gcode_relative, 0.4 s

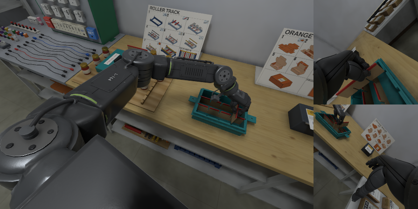R 356 -423 243, 0 0 -100, 97 25 0, 81, tips 13 -10 103, 18 89 104, 3 90 105, -11 90 102, -24 88 86. L 582 -32 102, 8 -17 -98, -18 97 -19, 0, tips 13 -35 103, 20 -43 105, 5 -43 105, -8 -36 47, -18 -35 43. Base. Head 36 52. Camera 113 43 586, 49 36 -79, 59 -81 0

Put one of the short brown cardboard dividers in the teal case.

T2 G91 G1 X-2.2 Y-0.7 Z-9.4
